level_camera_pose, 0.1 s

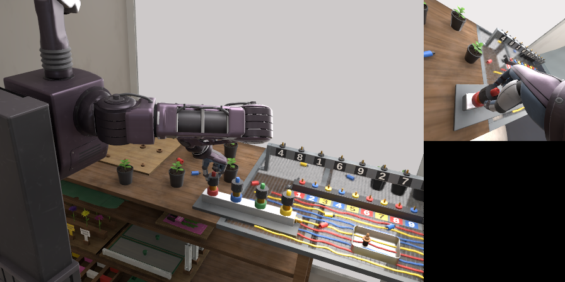R 36 660 1052, -1 100 1, 87 0 49, 19, tips 11 18 104, 13 61 106, 5 38 52, -9 35 47, -18 35 43. Base. Camera 773, 2 45 89, 100 -5 0
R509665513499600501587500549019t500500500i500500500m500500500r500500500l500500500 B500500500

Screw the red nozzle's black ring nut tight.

R509665513500600500594500533003t504514497i502483496
